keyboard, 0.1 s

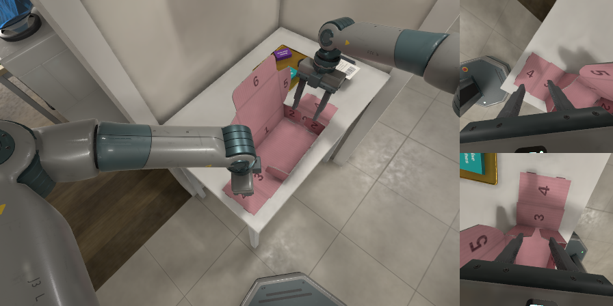R 196 651 503, -15 97 -17, 76 1 -65, 70. L -14 636 248, 6 99 11, -1 -11 99, 61. Base. Camera 1539, -9 88 47, 99 10 0

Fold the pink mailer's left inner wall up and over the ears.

R> s1 L> a3 f16 s2 e8 j1
